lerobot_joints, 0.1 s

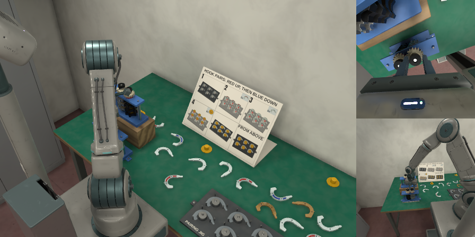R joints -45 29 10 113 -7 39 -103, 339 369 983, 0 0 -100, -31 -95 0, 35. Torso joints 589. Base. Camera -274 -589 1971, 55 51 -66, 67 -74 -1
{"j1.pos": -45.0, "j2.pos": 28.7, "j3.pos": 9.7, "j4.pos": 112.8, "j5.pos": -7.4, "j6.pos": 39.0, "j7.pos": -102.9, "grip.pos": 32, "t1.pos": 588.7, "forward.pos": 0.0, "left.pos": 0.0, "turn_left.pos": 0.0}

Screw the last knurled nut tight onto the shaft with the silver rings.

{"j1.pos": -42.1, "j2.pos": 28.9, "j3.pos": 13.4, "j4.pos": 112.9, "j5.pos": -10.3, "j6.pos": 39.2, "j7.pos": -114.0, "grip.pos": 32, "t1.pos": 588.6, "forward.pos": 0.0, "left.pos": 0.1, "turn_left.pos": 0.0}
